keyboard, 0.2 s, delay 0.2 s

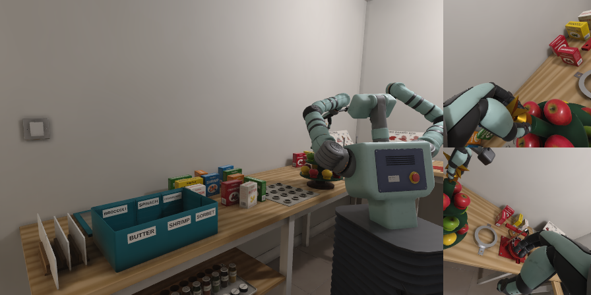R 914 67 1546, 0 100 0, -20 0 98, 51, tips 12 7 104, 18 71 105, 4 71 105. L 632 123 1601, 0 100 0, 65 0 -76, 19, tips 12 -22 104, 18 -53 105, 3 -54 105. Base. Camera 479, 0 15 99, 100 -1 0

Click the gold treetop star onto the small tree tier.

L> a1 x15
